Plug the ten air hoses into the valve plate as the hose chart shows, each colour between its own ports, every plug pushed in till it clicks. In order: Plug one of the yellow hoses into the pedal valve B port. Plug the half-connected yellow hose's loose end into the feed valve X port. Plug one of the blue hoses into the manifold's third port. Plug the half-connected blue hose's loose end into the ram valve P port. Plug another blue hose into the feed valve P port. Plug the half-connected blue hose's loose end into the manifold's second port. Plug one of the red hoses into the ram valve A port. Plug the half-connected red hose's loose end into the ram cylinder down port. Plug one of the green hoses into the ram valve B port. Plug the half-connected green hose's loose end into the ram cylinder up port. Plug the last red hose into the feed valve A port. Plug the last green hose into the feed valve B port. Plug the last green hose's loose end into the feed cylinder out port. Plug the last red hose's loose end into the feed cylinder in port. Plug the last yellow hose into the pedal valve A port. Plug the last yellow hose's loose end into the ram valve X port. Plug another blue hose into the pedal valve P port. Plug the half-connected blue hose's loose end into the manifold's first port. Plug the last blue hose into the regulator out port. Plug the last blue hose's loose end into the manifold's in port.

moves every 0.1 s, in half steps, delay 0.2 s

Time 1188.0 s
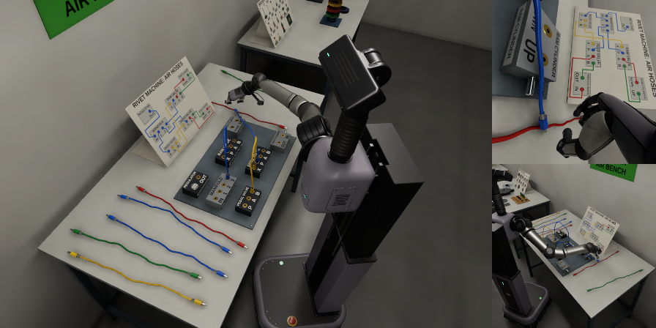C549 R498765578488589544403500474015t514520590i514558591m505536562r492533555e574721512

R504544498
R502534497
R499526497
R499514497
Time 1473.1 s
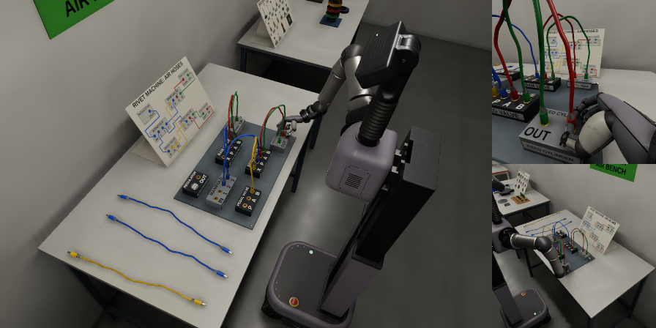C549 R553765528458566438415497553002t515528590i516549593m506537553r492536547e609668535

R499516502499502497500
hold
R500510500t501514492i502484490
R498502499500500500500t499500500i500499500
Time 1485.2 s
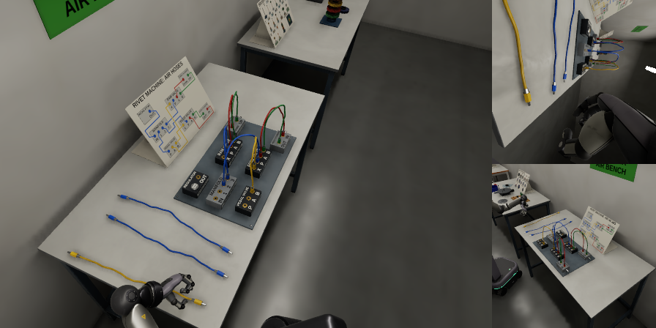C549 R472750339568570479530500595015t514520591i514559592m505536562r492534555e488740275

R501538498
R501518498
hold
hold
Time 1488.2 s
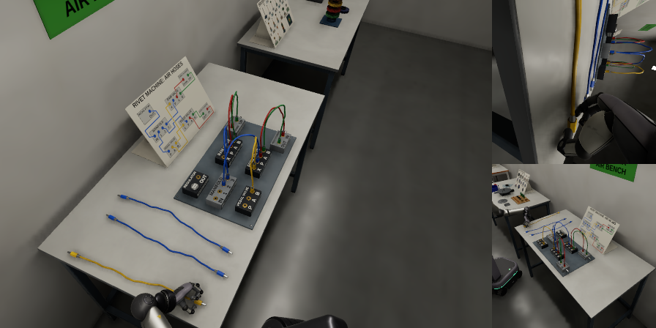C549 R476777345567571479530500595010t514523590i515556592m505536562r492534555e492744277

Rt500501500i500495500
Rt500502500i500495500
Rt500503500i501495500
Rt500499500i500499500
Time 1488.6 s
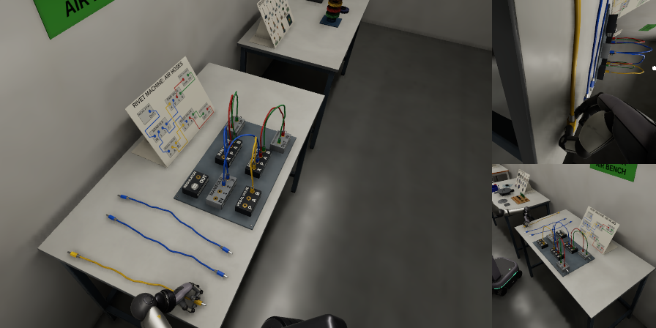C549 R476777345567571479530500595006t514525591i515551592m505536562r492534555e492744277

Rt501509495i502490493m500500499r500500499
Rt502520488i504481485m501500497r500500497
Rt504526482i506477480
Rt504524484i505479484m500500497r500500498
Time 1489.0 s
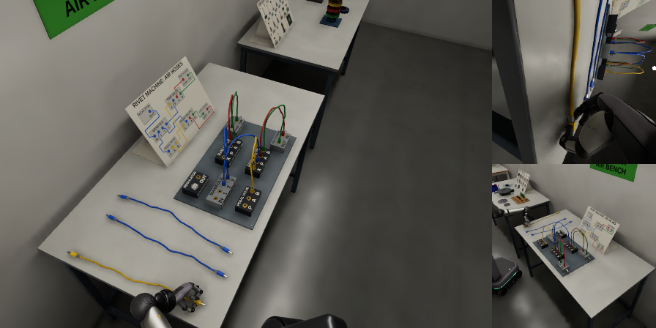C549 R476777345567571479530500595003t514527590i516548591m505536560r492534553e492744277

Rt503522486i504481487m500500497r500500498
Rt502517490i503484491r500500498
Rt500513492i502488493m500500497r500500498
Rr500500498
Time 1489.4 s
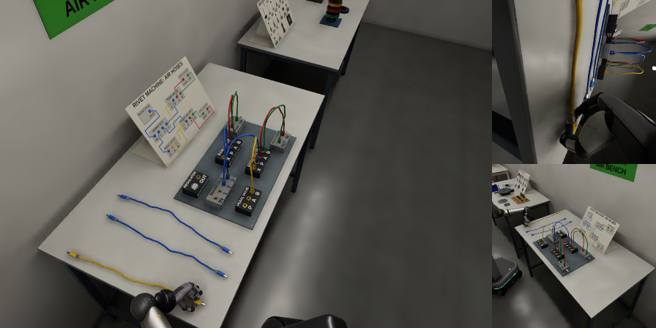C549 R476777345567571479530500595002t515527591i516548592m505536557r492534551e492744277

Rt501513492m500500497r500500498
hold
Rm500501498r500501498
R501492498
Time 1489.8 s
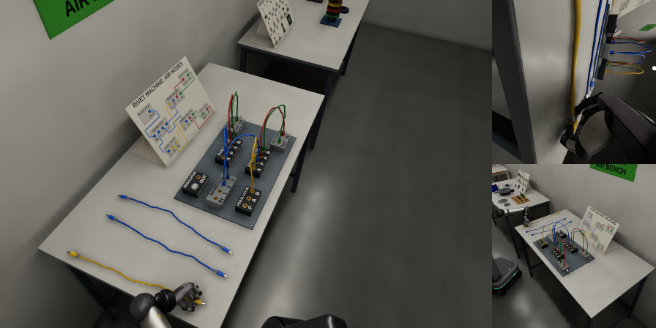C549 R476777345567571479530500595002t515527590i517548592m505536554r492534549e492744277

R501472498
R501446498505500499500e496496495
R499422497518500497500t502512493m500501500r499501499e505504499
R499412497535500492500e518514506
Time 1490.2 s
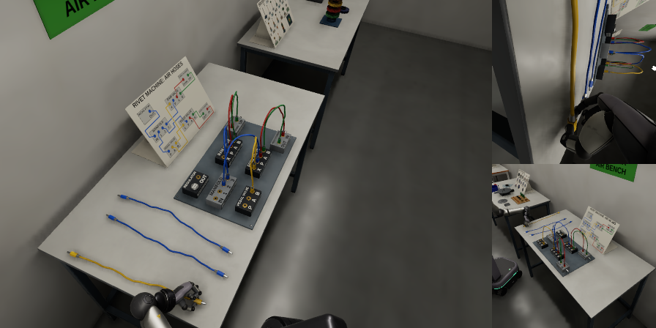C549 R475773345567571479530500595003t515527590i517548592m505537553r492535547e491743276

R497416498549500487500e527522513
R495428497560502484500t502515492i501485491e529524514
R495438497564502482500t503518489i502483488e527522513
R495446497567502481500t503520487i503481486e521516508
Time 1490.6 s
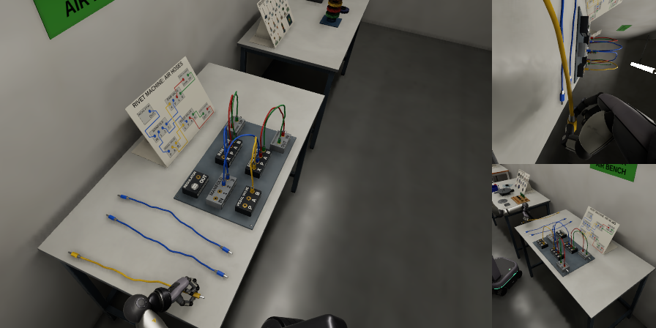C549 R475760346571570496529475592003t515527590i517548592m505538553r491536547e495746278

R493450496568500479500t504523484i504479483e516510505
R493452496568500479500t504525482i505477481e512508503
R492454498568500479500t504523484i505479484e507504504
R492454498568500479500t503519488i504483488m500500499r500501499e502500501
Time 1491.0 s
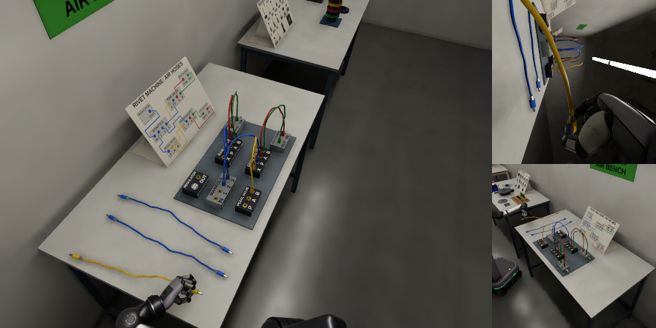C549 R474751346579558521525439576003t515527591i516548592m505538553r491536547e498748279

R491456499568500479500t501515491i502487492m500500498e497498501
R491454499569498477500t500513492i502489493m500500499e492496502
R489454498569498477500e490496506
R488452500569498477500e487494511
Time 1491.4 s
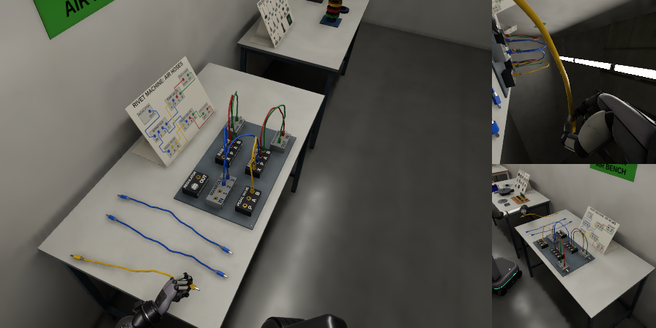C549 R473742347585533542514410542003t516527590i518548592m505538551r491537546e497748279

R488450500566500478500e484494516
R487444502563500479500i499488492m500500501r500500501e481494521
R484434504560500480500e477490524
R478418506552500482500e469484517
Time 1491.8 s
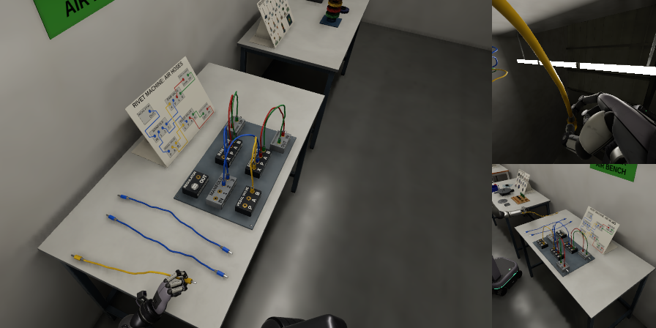C549 R470732348587504549502400505003t514527590i516548592m505538552r491537546e495747281

R470396508538500487500t504513493i503489493e461476512
R463376511521498491500
R461362515
R461358519
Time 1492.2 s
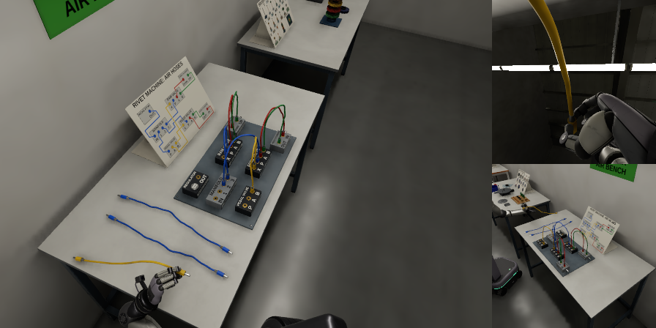C549 R466717349587489549495401485004t516527590i515548591m505538552r491537547e489744284

R465356524501498498500t501516491i503487492e444448509
R470356529t501519489i504485490e443440511
R475356534t501521487i504482488
R482358543501496498500t501523485i505480485e444430521
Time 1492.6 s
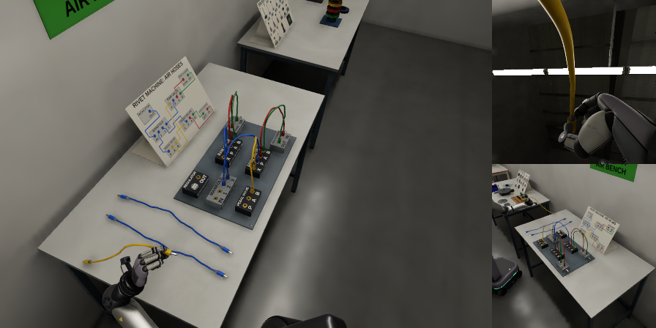C549 R459694353586487549494401484003t517527590i515548591m505538552r491537547e480735285

R488362556501494498500t502525482i506478482e446428529
R497374572501492498500t502526480i506477480
R505392591500490500500
R512416611498486499500
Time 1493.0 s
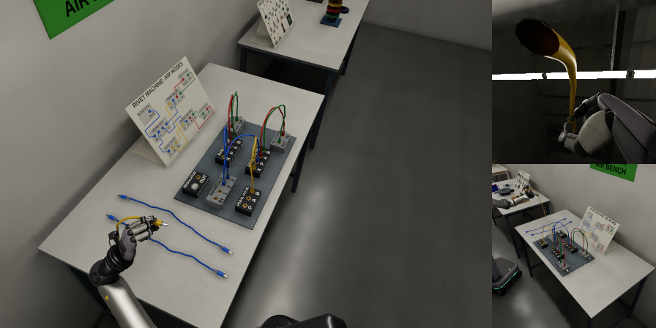C549 R456671362585487551494402484003t518527591i515548592m505538552r491537547e470724290

R519442627498484499500
R523466636501484498500
R528484639501484498500
R530498643500486500500
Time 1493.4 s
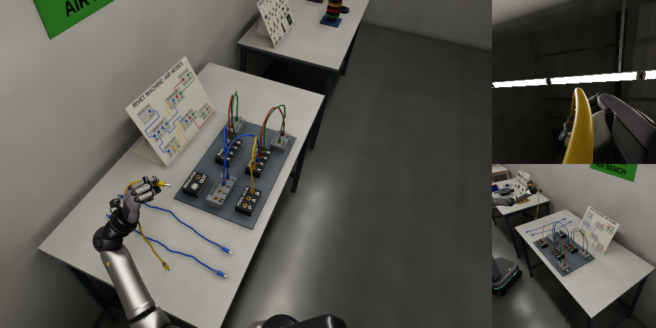C549 R458659382581486557495401484002t518528591i515548592m505538552r491537547e467716303

R535506643500486500500
R540518639500486500500
R546534631500486500500
R554554617499488502500
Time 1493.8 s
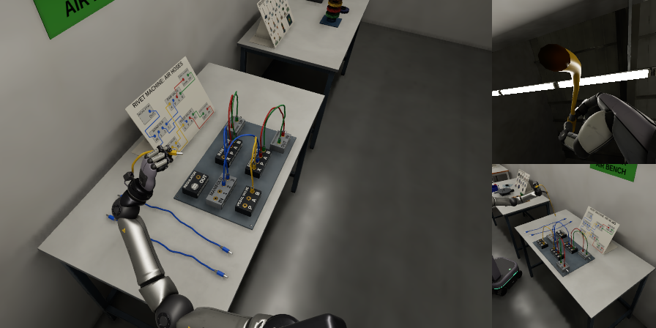C549 R463660406576486563496402483002t518528590i515548592m505538552r491537547e470711320

R562572592499488506500
R568588565499490518500
R566592541497492529500t499523483i505478482e524528519
R563592523496494542500t499521485i505480484
